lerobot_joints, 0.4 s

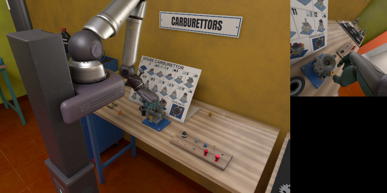R joints -4 60 7 131 70 -46 14, 343 -54 103, 0 0 -100, 30 -95 0, 17, tips 15 24 124, 15 69 125, 6 44 74, -10 41 66, -22 39 59. Torso joints 913. Base. Camera -316 -592 657, 66 58 -48, 65 -76 -2
{"j1.pos": -4.0, "j2.pos": 60.2, "j3.pos": 7.0, "j4.pos": 130.9, "j5.pos": 70.2, "j6.pos": -45.7, "j7.pos": 13.7, "grip.pos": 18, "thumb_x.pos": 14.8, "thumb_y.pos": 24.5, "thumb_z.pos": 124.1, "index_x.pos": 15.0, "index_y.pos": 69.2, "index_z.pos": 125.5, "middle_x.pos": 6.0, "middle_y.pos": 43.6, "middle_z.pos": 74.0, "ring_x.pos": -10.0, "ring_y.pos": 40.5, "ring_z.pos": 65.6, "little_x.pos": -21.5, "little_y.pos": 39.4, "little_z.pos": 59.2, "t1.pos": 913.1, "forward.pos": 0.0, "left.pos": 0.0, "turn_left.pos": 0.0}

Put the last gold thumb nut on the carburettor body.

{"j1.pos": 4.0, "j2.pos": 50.6, "j3.pos": 0.5, "j4.pos": 135.0, "j5.pos": 45.9, "j6.pos": -41.1, "j7.pos": 6.3, "grip.pos": 18, "thumb_x.pos": 14.6, "thumb_y.pos": 24.2, "thumb_z.pos": 124.1, "index_x.pos": 14.6, "index_y.pos": 69.6, "index_z.pos": 125.4, "middle_x.pos": 5.9, "middle_y.pos": 43.6, "middle_z.pos": 73.7, "ring_x.pos": -10.1, "ring_y.pos": 40.8, "ring_z.pos": 65.0, "little_x.pos": -21.3, "little_y.pos": 39.1, "little_z.pos": 58.4, "t1.pos": 912.9, "forward.pos": 0.0, "left.pos": 0.0, "turn_left.pos": 0.0}
